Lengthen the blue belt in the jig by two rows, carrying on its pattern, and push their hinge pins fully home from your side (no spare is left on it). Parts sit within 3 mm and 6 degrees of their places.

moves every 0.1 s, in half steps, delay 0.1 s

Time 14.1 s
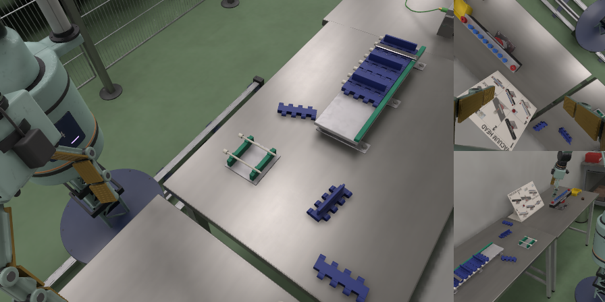C553 R434619297523594474509524597176e380439367

hold
R500500500499498502500
R504504505495488504500
R508510513488474507500
R515514524481458511500
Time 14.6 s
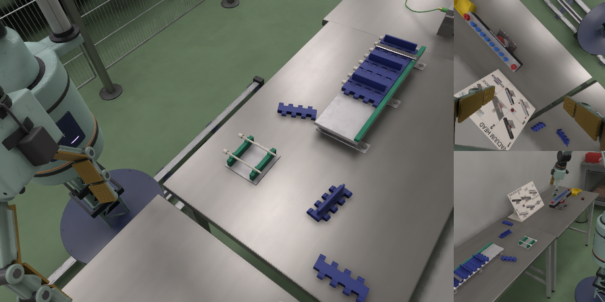C553 R435620298523593473499528596176e381439368

R524514533475446512500
R530512539473442511500
R535510542475444510500
R534506539480454508500
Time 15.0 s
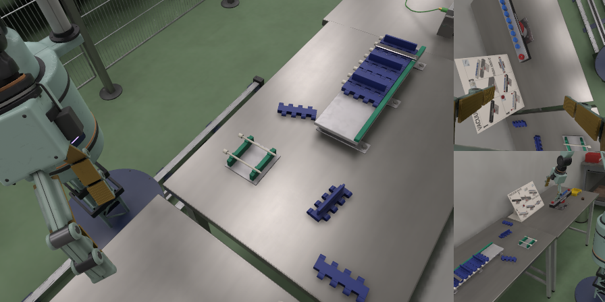C553 R441623305528590465457544579176e386439370

R528502530488468504500
R515500514496484499500
hold
hold
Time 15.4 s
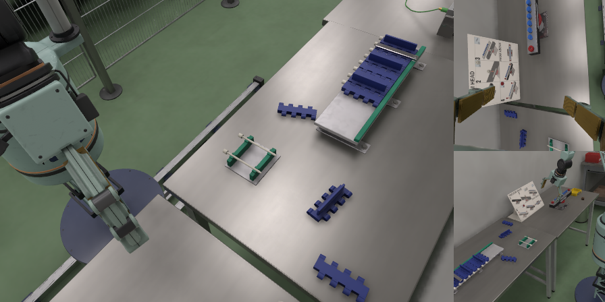C553 R445624309531588464445548569176e388440371

hold
hold
R506502506499496502460
R509504511499492502460
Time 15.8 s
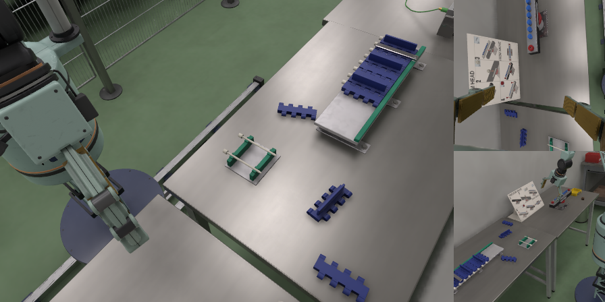C553 R445624310532588464444547568175e388440371

R510504514501490503460
R510504514501490503460
R516506520499486504460
R520510528499480504460
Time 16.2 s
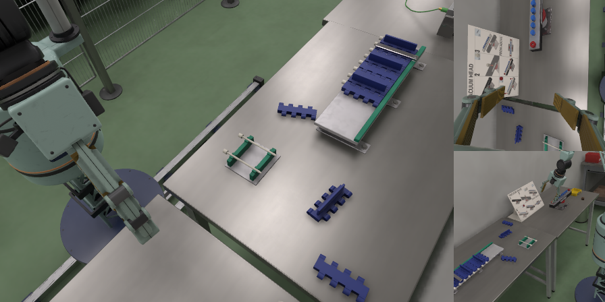C553 R448625313532589467437546563120e390440372

R528514538498472506460
R536518547496462509460
R544522557495452511460
R549524563495446511470
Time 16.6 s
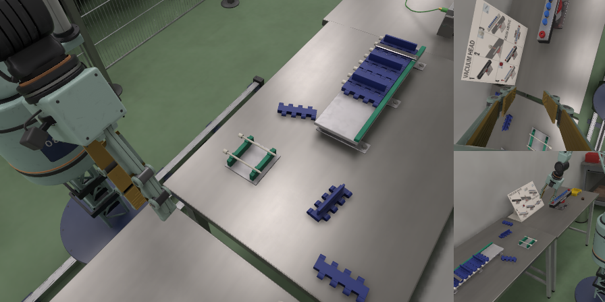C553 R455629323534590473419543541062e396442373

R553526568493442510500
R554528571493438510500
R554528571492434509500
R553528568493434507500
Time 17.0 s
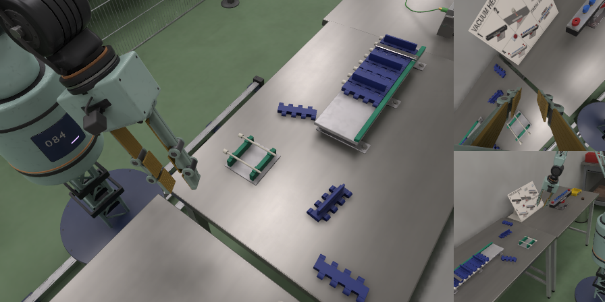C553 R466634338535592482407535497047e405445375

R551528567494434506500
R547528567492434504500
R548526565491434503500
R548526565491434503500
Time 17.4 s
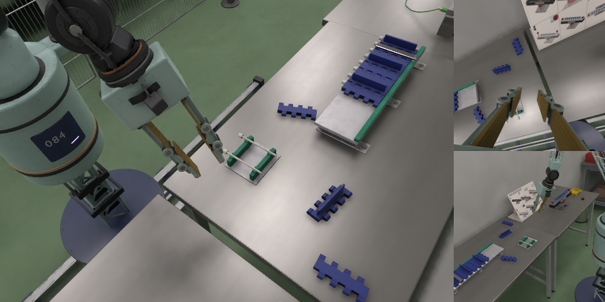C553 R477639352536593492418528451047e414449377

R546526564491434503500
R548526562492436502500
R546524561491436499500
R548524562492434497500
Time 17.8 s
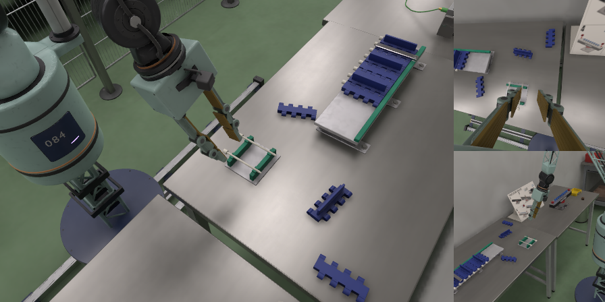C553 R488645366534594501450519415047e425453380

R548524562492434497500
R548524562492434497500
R549524563493436496500
R549522563494436494500
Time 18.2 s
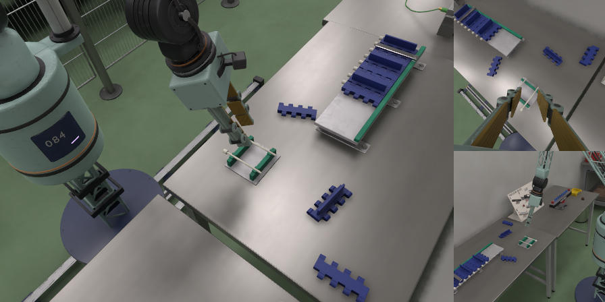C553 R498650380532594511497512401047e435459384

R551522565496434492500
R551524565498434492500
R551524567499434490500
R553524568502436489500
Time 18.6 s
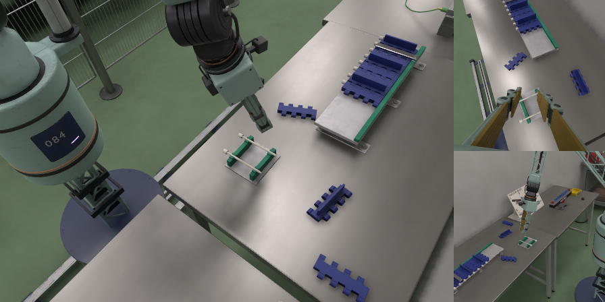C553 R509655394528593522546507411047e445466387

R556524571505436489500
R558526572507436486500
R557526573510438485500
R555526570510444485500
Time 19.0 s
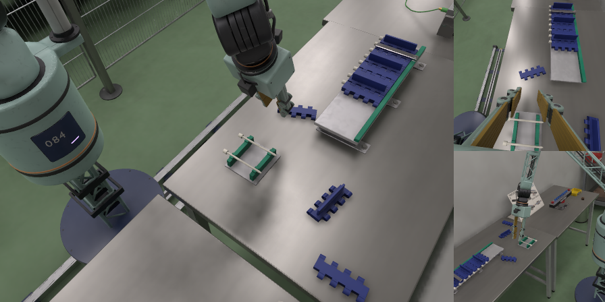C553 R521661410521591537582504443047e457476390

R547534560512450486500
R539542550513458487500
R527544532511472491500
R515542517509486494500
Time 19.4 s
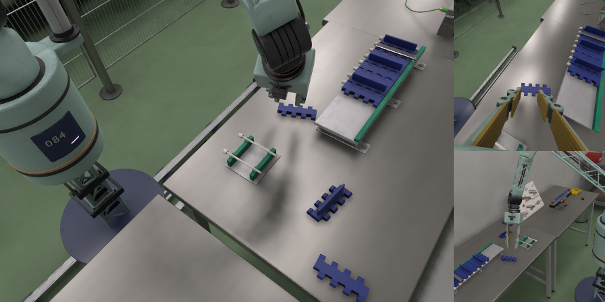C553 R529670421513587548596501472047e469489391

R507530507
R504516501
R500504500
R500502500
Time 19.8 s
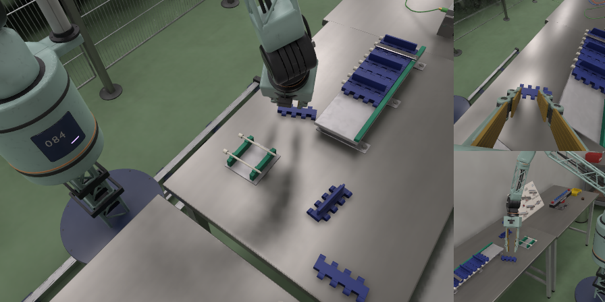C553 R530674422513586550597500474047e472494390

hold
hold
R500516500
R502532501
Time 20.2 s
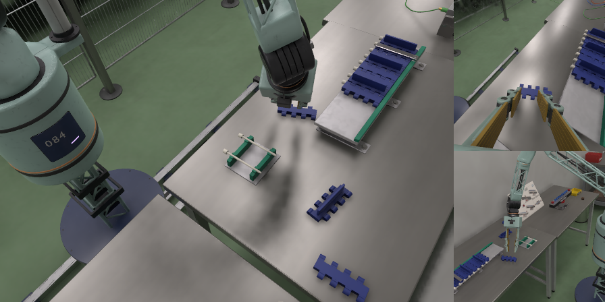C553 R530675422514586550596500473047e473495390

R503540502
R501538503
R502536501
R500534500
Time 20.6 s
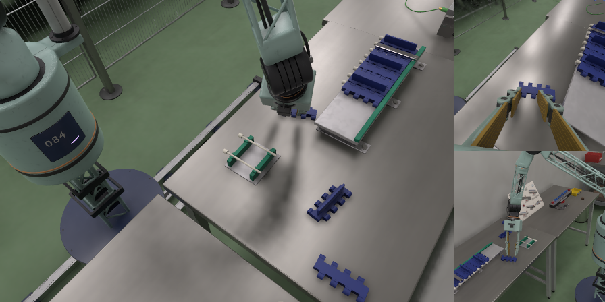C553 R530684423513585550596500474047e477502389

R500522500
R500508500
hold
R500502500
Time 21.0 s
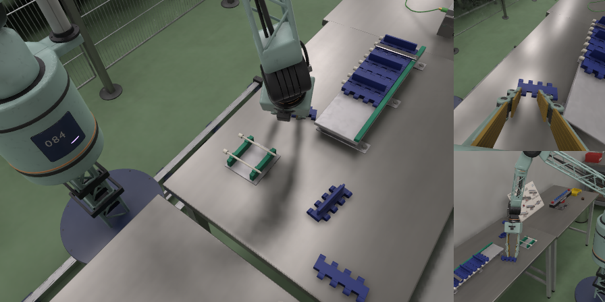C553 R530687423514585550596500474047e479504389

hold
R500500500498500499487
hold
hold
hold
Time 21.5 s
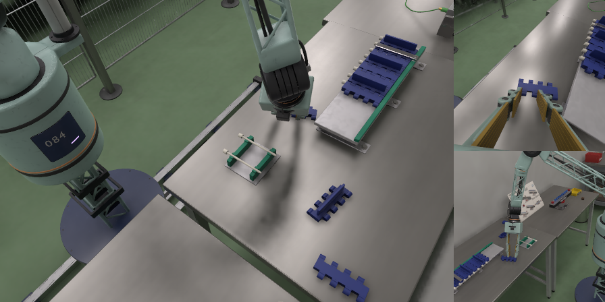C553 R530687423514586550596499474043e479503389

hold
hold
R500472500
R502442501
R504414498499502502500
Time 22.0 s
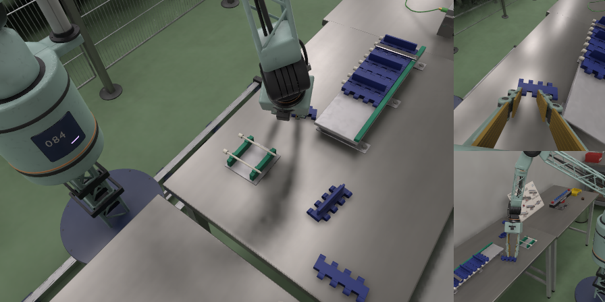C553 R530683422515586550596499473043e475499390

R516412494501508503500
R549442484501524503500
R582480473499540502500
R599504469501544498500
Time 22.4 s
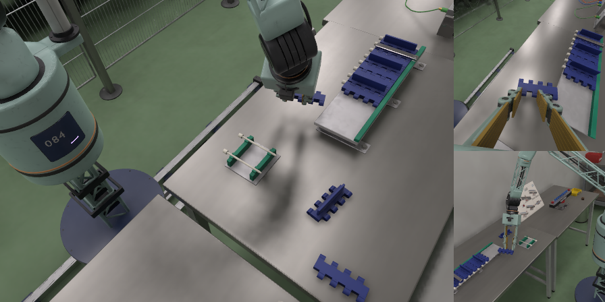C553 R537668420520586546592500461043e470490392

R595508472501542496500
R577510481500532493500
R559514494499518494500
R549516501499510494500
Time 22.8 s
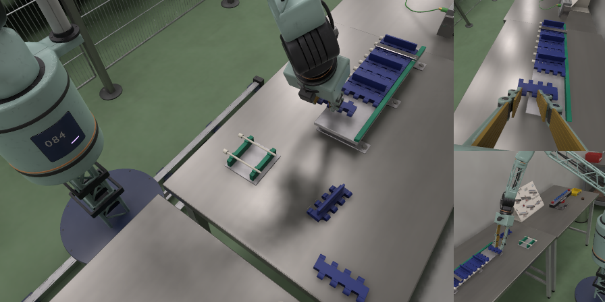C553 R556670415530586541579501439043e474495392

R544516505
R528514504
R511506502
hold
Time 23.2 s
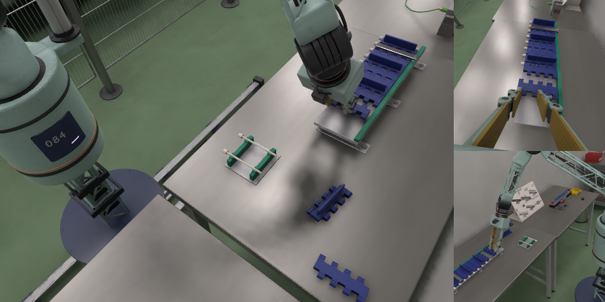C553 R563673416532586540577500437043e477499393

R500500500
hold
hold
R511510502
R520516506503500499500
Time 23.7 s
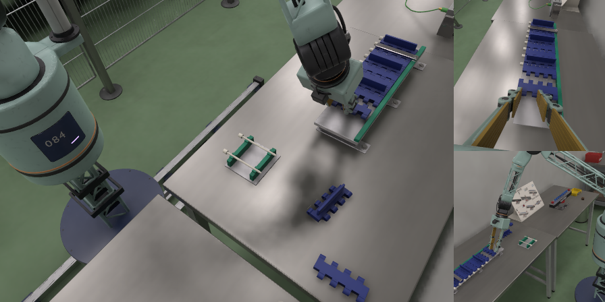C553 R564673416533586539577499436043e477500394

R524514514
R520506520
R519500522
R517500518
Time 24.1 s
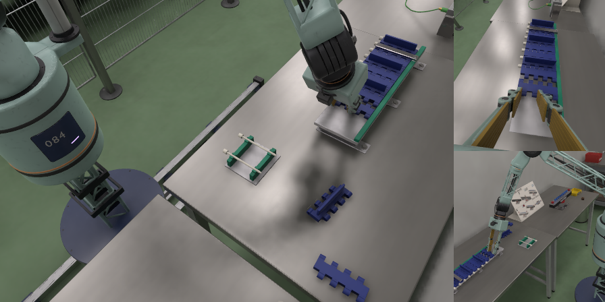C553 R568676420533585540577500436043e479503396

R509500511
R504500505501500498510
R500500500500500500504
R500500500
